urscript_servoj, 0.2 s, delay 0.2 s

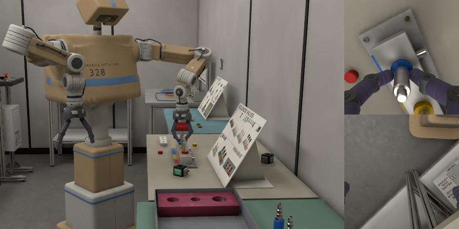R joints 110 47 -124 129 -67 -2 78, 298 -303 1017, 1 0 -100, 0 100 0, 126, tips 0 -74 146, 0 74 147. L joints 85 48 -116 123 -66 -19 8, 274 301 925, 0 0 -100, 90 44 0, 18, tips 0 17 146, 0 -17 146. Torso joints 631. Base. Camera 1664 -1132 1426, -70 69 -19, 70 71 1
servoj([1.9176, 0.8138, -2.1605, 2.2507, -1.1653, -0.0310, 1.3620]) # right
rq_move(0) # right
set_thumb([0.000, -0.074, 0.146]) # right
set_index([0.000, 0.074, 0.147]) # right
servoj([1.4855, 0.8344, -2.0209, 2.1413, -1.1576, -0.3243, 0.1345]) # left
rq_move(218) # left
set_thumb([0.000, 0.017, 0.146]) # left
set_index([0.000, -0.017, 0.146]) # left
set_torso([0.631])
set_base([0.000, 0.000, 0.0000])

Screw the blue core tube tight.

servoj([1.9175, 0.8130, -2.1602, 2.2497, -1.1653, -0.0304, 1.3619]) # right
servoj([1.4675, 0.8329, -2.0265, 2.1294, -1.1397, -0.3462, 0.0851]) # left
rq_move(254) # left
set_thumb([0.000, -0.006, 0.134]) # left
set_index([0.000, 0.017, 0.128]) # left
